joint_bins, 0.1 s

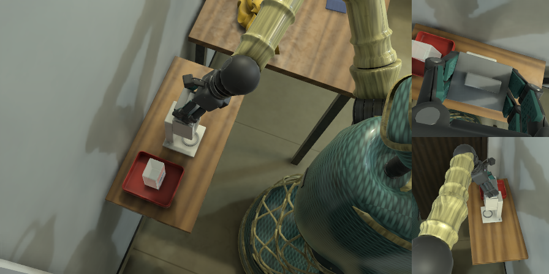R joints 143 34 70 127 102 71 89, 575 -10 225, 49 5 -87, 1 -100 -5, 70. Torso joints 415. Camera 402 462 1193, 9 -38 -92, -93 -35 5

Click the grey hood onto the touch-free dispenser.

127 128 127 129 126 127 130 124 128
